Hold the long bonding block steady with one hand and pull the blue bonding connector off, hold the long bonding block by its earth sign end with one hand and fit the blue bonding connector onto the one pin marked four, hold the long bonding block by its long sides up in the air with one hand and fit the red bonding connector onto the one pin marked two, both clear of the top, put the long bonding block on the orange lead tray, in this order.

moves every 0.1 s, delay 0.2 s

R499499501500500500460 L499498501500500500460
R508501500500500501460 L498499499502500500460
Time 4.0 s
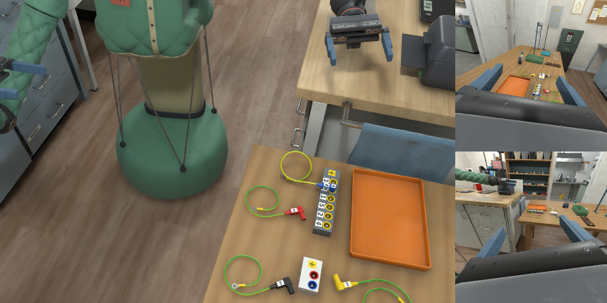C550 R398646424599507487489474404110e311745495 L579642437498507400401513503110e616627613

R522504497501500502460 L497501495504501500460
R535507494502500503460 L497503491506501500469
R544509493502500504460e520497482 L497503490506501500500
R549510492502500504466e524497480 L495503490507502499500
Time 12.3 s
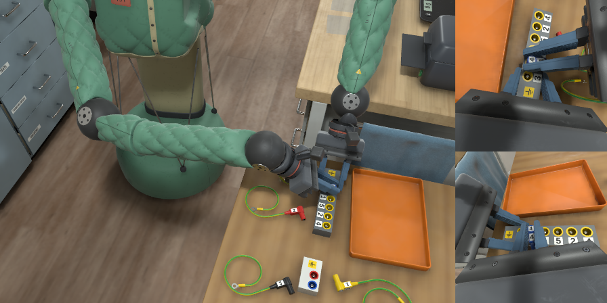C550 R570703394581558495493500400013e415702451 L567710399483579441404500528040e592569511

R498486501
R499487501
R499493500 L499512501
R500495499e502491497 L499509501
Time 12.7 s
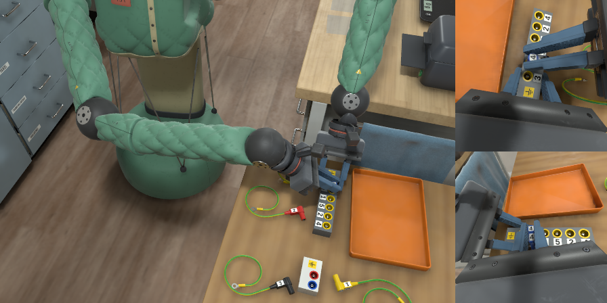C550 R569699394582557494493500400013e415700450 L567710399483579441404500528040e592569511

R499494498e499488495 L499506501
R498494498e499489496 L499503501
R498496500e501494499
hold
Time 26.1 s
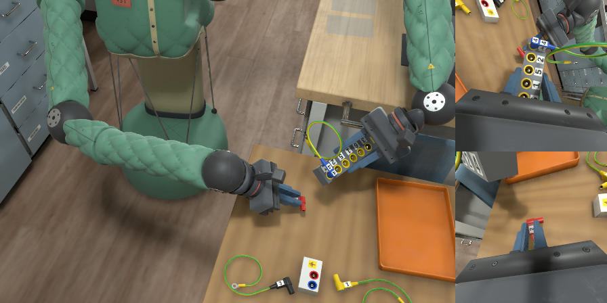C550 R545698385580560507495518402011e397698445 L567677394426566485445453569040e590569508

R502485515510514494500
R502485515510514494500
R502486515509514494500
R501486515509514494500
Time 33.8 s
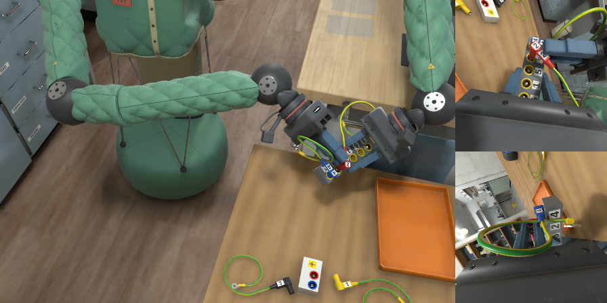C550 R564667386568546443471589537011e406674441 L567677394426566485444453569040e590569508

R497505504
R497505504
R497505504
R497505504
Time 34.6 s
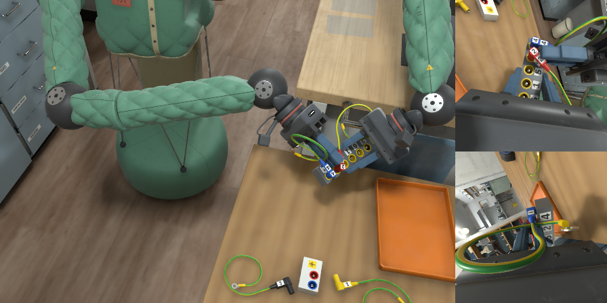C550 R563671387568545442472589536011e405677441 L567678394427567486444453569040e590569507

hold
R499498501
R499498501
hold
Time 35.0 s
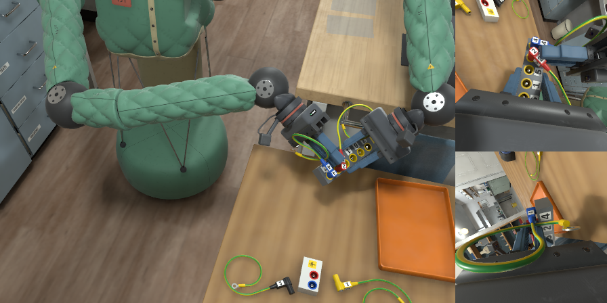C550 R563670387568545443472589536011e405676441 L567677394426566485444453569040e590569508

hold
R499497501500500500510
R499496501500500500505
R496495503e501498500
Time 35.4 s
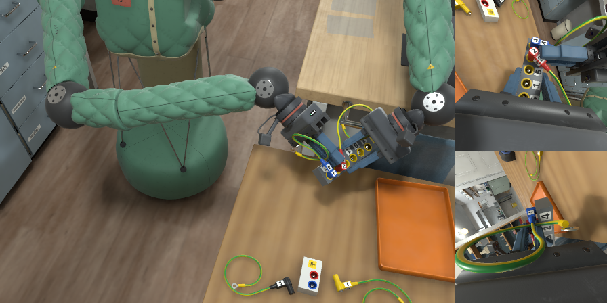C550 R563670387568545443472589536011e405676441 L567677394426566485444453569040e590569508

R492495507e498499499
R490492509e496500499
R489491510e495500499
R492494508
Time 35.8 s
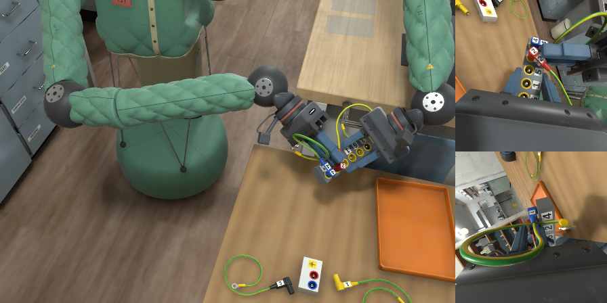C550 R562669388568545442472589536016e403675440 L567677394426566486445453569040e591569508

R496497504
hold
hold
hold
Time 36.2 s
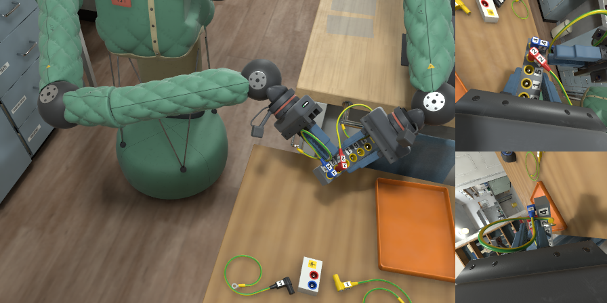C550 R559667390568545443472589537016e401675440 L567677394426566485444453569040e591569508

R499497501500500500540
R499497501500500500540
R499498502500500500540
R499498502500500500540
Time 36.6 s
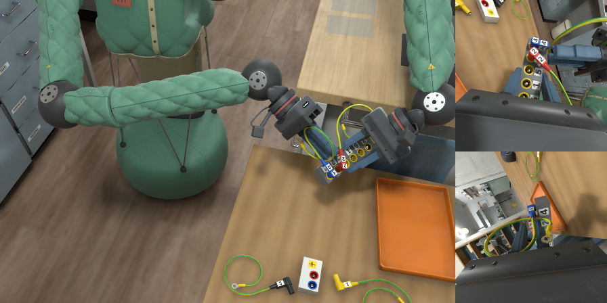C550 R560667390568545443472589537016e401675440 L567677394426566485445453569040e590569508

R499498501500500500522
hold
hold
R499505501499501500500
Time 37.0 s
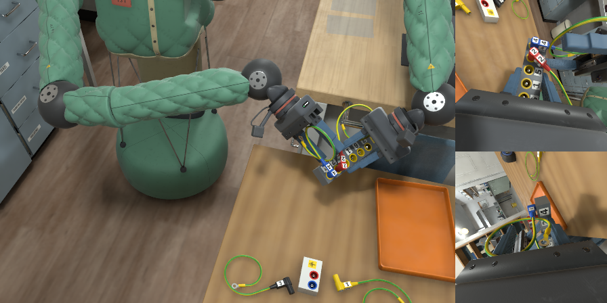C550 R560667390568546443472589537064e401675440 L567677394426566485445453569040e591569508

R499514501499502502500
R504516497
R510514491
R513513488
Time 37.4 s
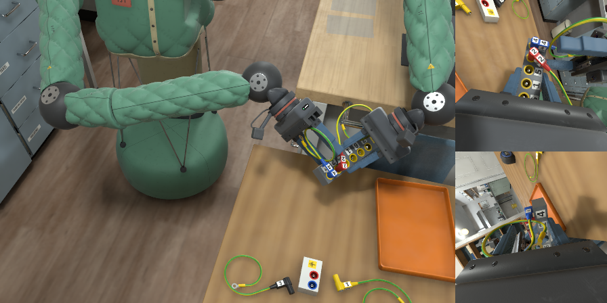C550 R560671390566546441471588536063e402677440 L567678394427567485443454568040e590569507

R513512488e519503505
R511508490e517502504 L492492505500505506490
R504501497 L497497503500503503490
L498497502500502502490
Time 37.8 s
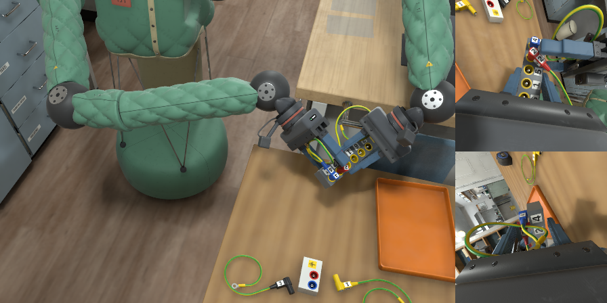C550 R564675386566547441470588537064e407677441 L567677393428567483442455568040e590569508

L498496502500502501490
hold
hold
hold
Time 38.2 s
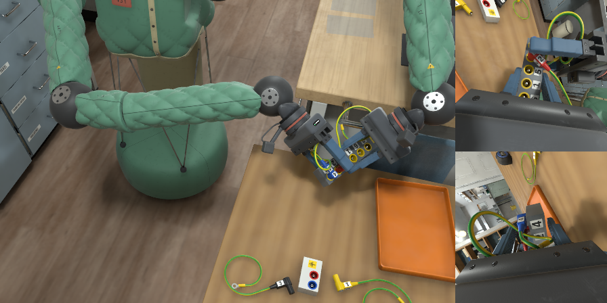C550 R565676385566547441471588537064e407677441 L567677394426566485444453569040e590569508

hold
hold
hold
hold
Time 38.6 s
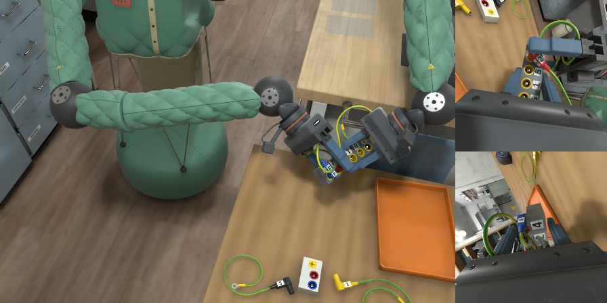C550 R565676385566547441471588537064e407677441 L567677394426566485444453569040e590569508

R499499502500500500460
R499500503500500500460
R499500502500500500460
R499499502500500500460
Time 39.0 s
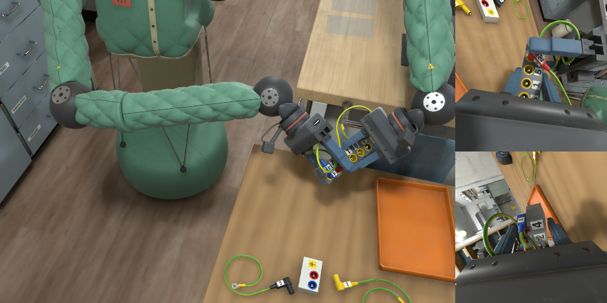C550 R565676385566547441470588537051e407677441 L567677394426566485444453569040e590569508

R499499502501500500460
R499499502501500500460
R499498502501500500460
R500498501502501500460
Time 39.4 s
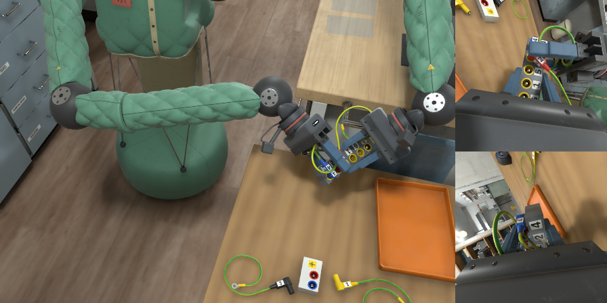C550 R565676385566547441471588538046e407678441 L567677394426566485445453569040e590569508

R500498501502501500460
R499498501501500500460
R499498501500500500460
R500497501499500500500
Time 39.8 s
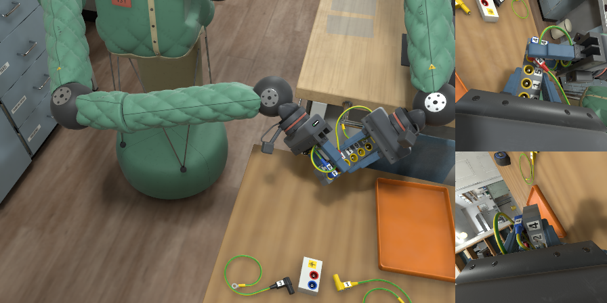C550 R565677385566547441472588539042e407678442 L567677393426566486445452569040e590569507

hold
hold
hold
R499498501
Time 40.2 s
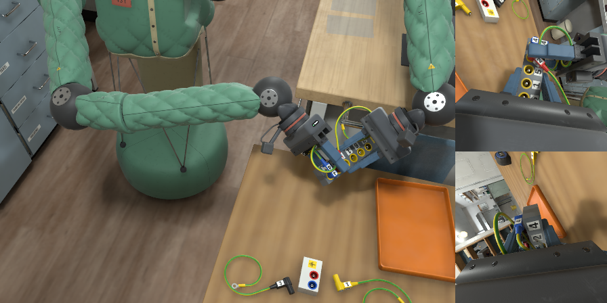C550 R565676385566546441472588538042e407678442 L567677394426566485445453569040e590569508

hold
hold
hold
hold
hold
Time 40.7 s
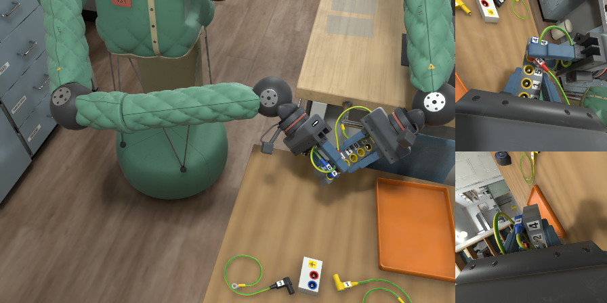C550 R565677385566546441472588538042e407678442 L567677393426566485445453569040e590569508

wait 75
R500498501500500500518
hold
hold
hold
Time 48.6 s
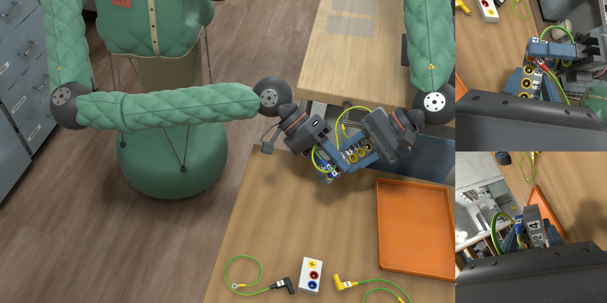C550 R565676385566546441472588538060e407678442 L567677394426566485445453569040e590569508

R496496504
R488490511
R480483518
R474475523e481492494
